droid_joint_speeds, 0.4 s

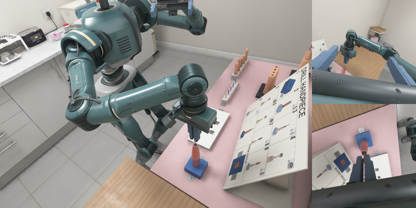R joints 80 48 -67 80 -100 104 132, 534 -321 1000, 1 -1 -100, -97 22 -1, 5. L joints 67 21 -38 130 -119 58 30, 372 -69 1273, 34 -94 -7, -94 -35 6, 110. Torso joints 395. Base. Camera 661 -654 1471, -44 60 -67, 87 46 -16

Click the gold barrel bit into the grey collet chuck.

[-0.03, 0.01, -0.01, 0.01, -0.01, -0.03, 0.00, 1.00, 0.00, 0.00, 0.00, 0.00, 0.00, 0.00, 0.00, 0.00, 0.000, 0.000, 0.000, 0.000]
